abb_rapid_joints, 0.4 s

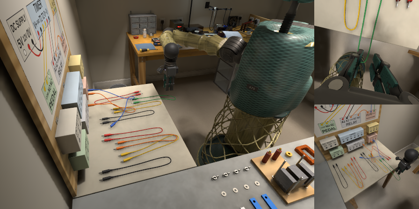R joints 149 95 37 141 -88 -97 79, 426 -408 67, 1 0 -100, -51 -86 0, 29. Torso joints 573. Base. Camera 1171 255 676, -56 -57 -61, -73 69 3
MoveAbsJ [149.2,94.6,37.1,141.4,-88.1,-96.8,79.4], vmax, fine, tool0;
g_MoveTo 28.9;
Set_torso [573.1];
Set_base [0.0,0.0,0.0];

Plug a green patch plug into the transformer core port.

MoveAbsJ [147.2,81.1,36.0,128.5,-82.7,-87.4,72.5], vmax, fine, tool0;
g_MoveTo 82.5;
Set_base [-0.1,0.0,0.0];
